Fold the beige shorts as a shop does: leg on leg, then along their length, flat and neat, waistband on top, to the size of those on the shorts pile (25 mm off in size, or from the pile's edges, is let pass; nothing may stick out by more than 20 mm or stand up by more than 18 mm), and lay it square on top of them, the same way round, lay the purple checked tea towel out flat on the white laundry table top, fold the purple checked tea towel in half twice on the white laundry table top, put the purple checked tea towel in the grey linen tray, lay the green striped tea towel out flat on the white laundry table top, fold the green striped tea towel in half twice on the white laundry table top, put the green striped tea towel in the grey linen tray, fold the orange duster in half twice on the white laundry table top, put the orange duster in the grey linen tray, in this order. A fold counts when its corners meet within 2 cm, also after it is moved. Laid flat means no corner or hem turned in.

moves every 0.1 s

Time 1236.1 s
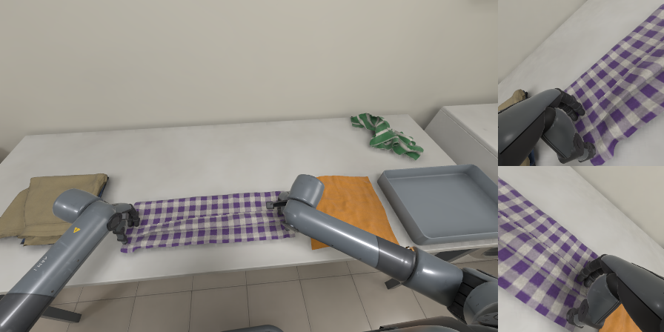C549 R530664336502595469494531595053t517512624i527581625m506582625r484582621e599606267 L406664327502595469506469405054t517488624i527418625m506418625r484418621e393605230 E493549

R500499499497500499500t500493500i501507500m500507500r499507500 L500498499497500500500t500507500i501493500m500494500r499493500
R500499499498500500500t500495500 L500499499m500495500
L500499499499500500500
hold
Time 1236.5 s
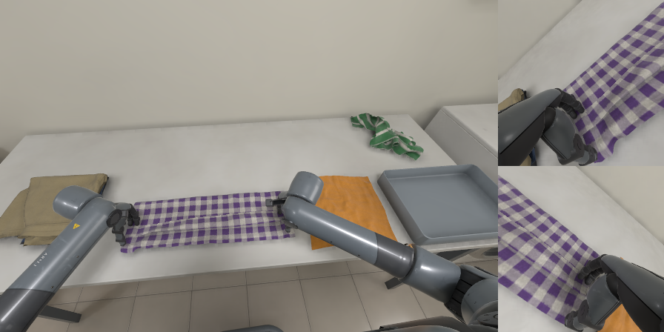C549 R530664336502594467494534594066t517506624i527588625m506588625r484588621e598606268 L406663326502594466506466406066t517494624i527412625m506412625r484411621e393605231 E493549

hold
hold
R500497501499500500500 L500500501
R500495503 L501499502
R498495506 L503499503
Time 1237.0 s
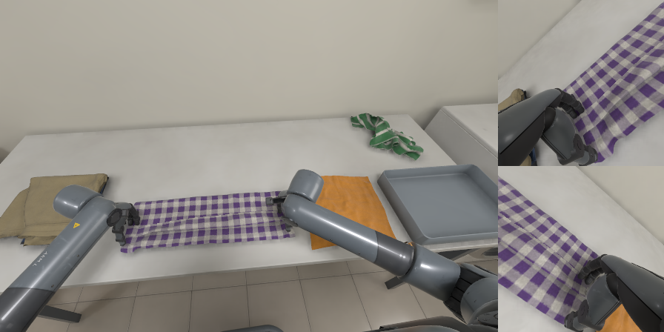C549 R530663336502594466494534594067t517505624i527588625m506588625r484589621e598605269 L406663327502594466506466406067t517495624i527411625m506411625r484411621e393605231 E493549

R498496508 L503499503
R497497510 L503500503
R497499511 L503500502
R497500511 L503500502
